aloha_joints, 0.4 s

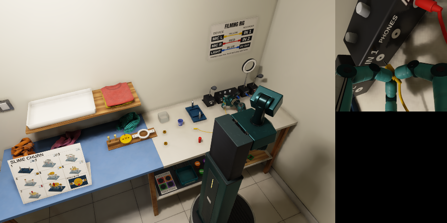R joints -59 44 55 -111 35 -67, 342 666 844, -2 71 -70, 2 -70 -71, 8, tips 0 -7 134, 13 8 136, -12 7 136. Torso joints 537. Base. Camera -690 -606 2196, 27 69 -68, 92 -38 -2
[-1.036, 0.763, 0.964, -1.946, 0.610, -1.176, 0.05, 0.000, -0.007, 0.134, 0.013, 0.008, 0.136, -0.012, 0.007, 0.136, 0.537, 0.000, 0.000, 0.000]

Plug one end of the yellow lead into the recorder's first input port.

[-1.033, 0.790, 0.909, -1.891, 0.627, -1.238, 0.00, 0.000, -0.008, 0.135, 0.009, 0.006, 0.133, -0.008, 0.005, 0.133, 0.537, 0.000, 0.000, 0.001]
